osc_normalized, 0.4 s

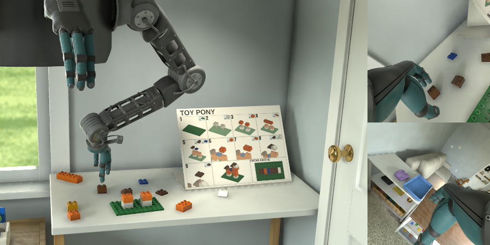R 632 -72 1355, 0 0 -100, 100 0 0, 96, tips 15 -12 123, 21 106 124, 4 106 125, -13 107 122. L -145 196 860, 0 0 -100, 91 -41 0, 57, tips 15 -11 124, 24 -83 125, 6 -83 126, -10 -40 66. Base. Camera 1579 -300 1535, -88 40 -26, 41 91 3

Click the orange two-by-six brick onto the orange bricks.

[0.000, 0.000, 0.000, 0.000, 0.000, 0.000, -1.00, 0.000, 0.000, 0.000, 0.000, 0.000, 0.000, 0.000, 0.000, 0.000, 0.000, 0.000, 0.000, -0.531, -0.194, -0.011, -0.001, -0.006, -0.327, -0.17, 0.000, 0.000, 0.000, 0.000, 0.000, 0.000, 0.000, 0.000, 0.000, 0.000, 0.000, 0.000, 0.000, 0.000, 0.000]
